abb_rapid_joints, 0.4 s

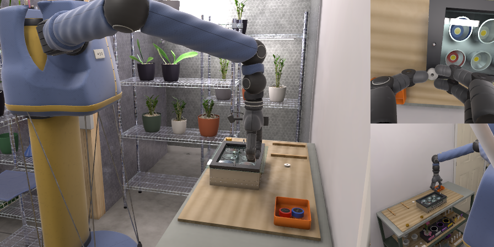R joints 102 42 -118 88 -71 8 49, 845 -359 122, 1 -1 -100, 6 100 -1, 11, tips 0 -19 158, 15 14 160, -15 14 160. Torso joints 751. Base. Camera 870 -1510 551, -21 94 -26, 98 22 -1
MoveAbsJ [102.3,42.2,-117.5,88.5,-71.0,8.5,48.9], vmax, fine, tool0;
g_MoveTo 10.8;
Set_thumb [0.0,-19.1,158.2];
Set_index [15.2,14.2,160.2];
Set_middle [-15.2,14.3,159.9];
Set_torso [751.5];
Set_base [0.0,0.0,0.0];

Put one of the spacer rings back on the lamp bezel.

MoveAbsJ [102.6,44.9,-117.1,94.0,-71.5,7.2,51.4], vmax, fine, tool0;
g_MoveTo 0.0;
Set_thumb [0.0,-14.3,156.0];
Set_index [15.2,10.1,158.2];
Set_middle [-15.2,10.3,157.8];
